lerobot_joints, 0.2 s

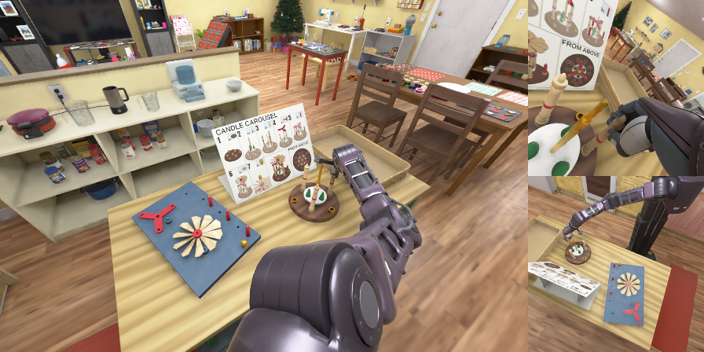R joints -40 46 67 69 32 -60 36, 80 -741 138, 0 -3 -100, 1 -100 3, 0, tips 18 40 99, 25 59 106, 5 44 101, -8 36 47, -18 35 43. Torso joints 826. Base. Head -66 42. Camera 82 -79 693, 30 -68 -67, -92 -40 0
{"j1.pos": -40.4, "j2.pos": 45.8, "j3.pos": 66.9, "j4.pos": 69.2, "j5.pos": 32.5, "j6.pos": -59.6, "j7.pos": 36.3, "grip.pos": 0, "thumb_x.pos": 18.2, "thumb_y.pos": 40.2, "thumb_z.pos": 99.3, "index_x.pos": 25.3, "index_y.pos": 58.9, "index_z.pos": 106.3, "middle_x.pos": 5.2, "middle_y.pos": 43.9, "middle_z.pos": 101.0, "ring_x.pos": -8.3, "ring_y.pos": 35.8, "ring_z.pos": 46.9, "little_x.pos": -18.2, "little_y.pos": 35.4, "little_z.pos": 43.0, "t1.pos": 825.6, "forward.pos": 0.0, "left.pos": 0.0, "turn_left.pos": 0.0, "pan.pos": -66.4, "tilt.pos": 42.2}

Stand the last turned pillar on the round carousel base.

{"j1.pos": -40.7, "j2.pos": 45.0, "j3.pos": 67.0, "j4.pos": 70.2, "j5.pos": 32.4, "j6.pos": -60.1, "j7.pos": 36.4, "grip.pos": 0, "thumb_x.pos": 16.1, "thumb_y.pos": 53.2, "thumb_z.pos": 93.3, "index_x.pos": 17.6, "index_y.pos": 38.4, "index_z.pos": 99.8, "middle_x.pos": 4.6, "middle_y.pos": 40.4, "middle_z.pos": 99.5, "ring_x.pos": -8.5, "ring_y.pos": 35.6, "ring_z.pos": 46.9, "little_x.pos": -17.9, "little_y.pos": 35.4, "little_z.pos": 43.1, "t1.pos": 825.5, "forward.pos": 0.1, "left.pos": 0.1, "turn_left.pos": 0.0, "pan.pos": -66.4, "tilt.pos": 42.2}
